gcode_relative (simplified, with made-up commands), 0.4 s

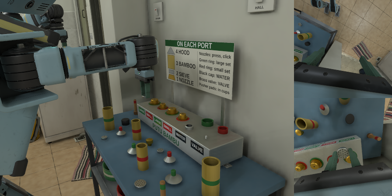R 582 -90 148, -1 0 -100, 24 97 -1, 34. L 362 300 347, 0 1 -100, 0 100 1, 110. Base. Camera -90 -898 463, 61 73 -30, 75 -66 -7

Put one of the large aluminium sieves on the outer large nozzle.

T1 G91 G1 X49.2 Y5.1 Z-4.0 A0.0 B0.0 C0.0 S24.5
